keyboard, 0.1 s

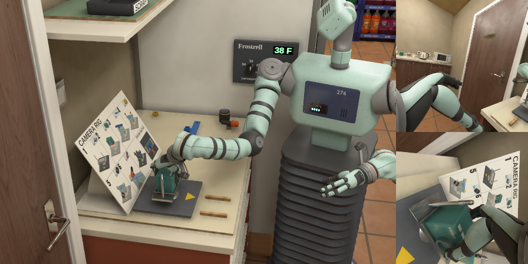R -108 837 1250, 16 87 46, -97 5 24, 68, tips 12 1 104, 18 83 106, 3 79 106. L 368 769 1078, -87 45 19, 33 25 91, 81, tips 13 10 103, 18 -89 104, 3 -89 105. Base. Camera 952, 0 48 88, 100 1 0

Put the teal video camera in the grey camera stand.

R> a1 r9 s4 z13 thumb 0 -2 -1 index 0 2 -1
